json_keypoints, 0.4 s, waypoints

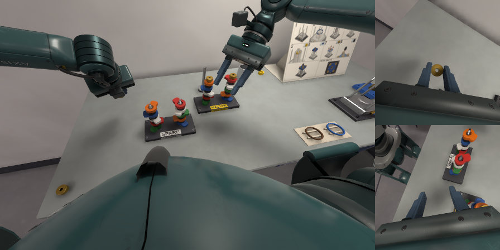R 394 -192 194, -29 50 -82, 87 50 0, 54. L 502 153 139, 55 19 -81, 34 -94 1, 27. Base. Head -11 53. Camera 102 -15 427, 58 -12 -80, -20 -98 0
{"right": {"points": [428.4, -252.0, 291.8, 362.1, -210.2, 193.7, 426.2, -173.2, 194.0]}, "left": {"points": [436.3, 130.1, 236.0, 510.4, 131.2, 138.8, 494.5, 175.1, 138.4]}, "base": [0.0, 0.0, 0.000], "head": [-0.199, 0.932]}

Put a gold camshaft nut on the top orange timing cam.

{"right": {"points": [428.5, -252.1, 291.8, 362.3, -210.3, 193.6, 426.4, -173.4, 194.0]}, "left": {"points": [370.3, 47.0, 271.1, 438.9, 60.0, 173.0, 432.1, 78.8, 172.8]}, "base": [-0.2, -0.1, 0.000], "head": [-0.201, 0.929]}
